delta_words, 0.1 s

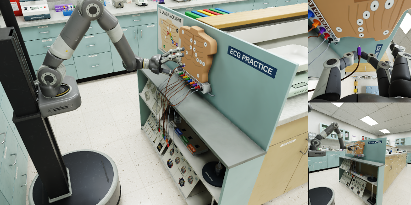R 131 560 1188, 99 6 -12, 4 -99 -16, 4, tips 0 -16 175, 30 94 176, 0 11 177, -30 95 176. Base. Camera 1580, -1 56 83, 100 2 0

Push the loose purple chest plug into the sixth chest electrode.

R right 40 up 5 near 4 tipaway 0 close 4t500526487i500501500m500459475r500500500 B500500500
